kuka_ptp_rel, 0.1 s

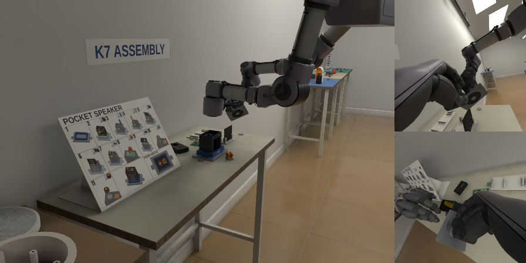R joints 34 -5 49 49 -88 2, 508 -26 178, -66 63 -41, 75 48 -46, 25, tips 15 25 124, 22 65 125, 5 65 125, -12 42 56, -28 39 51. L joints 5 2 84 89 -64 -67, 483 37 205, 14 -78 -60, -54 45 -71, 22, tips 15 -28 124, 22 -65 126, 5 -65 125, -11 -40 66, -27 -38 60. Torso joints 654. Base. Camera -395 1158 491, 67 -69 -27, -72 -70 0

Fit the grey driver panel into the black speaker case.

R: GRIP(10.6)
R: SET_thumb({thumb_x 1.5, thumb_y -0.5, thumb_z 0.6})
R: SET_ring({ring_x -0.1, ring_y 1.0, ring_z 0.1})
R: SET_little({little_x -0.2, little_y 0.9, little_z 0.1})
L: PTP_REL {A1 -0.43, A2 -0.46, A3 0.72, A4 -1.15, A5 0.42, A6 0.45}
L: GRIP(22.1)
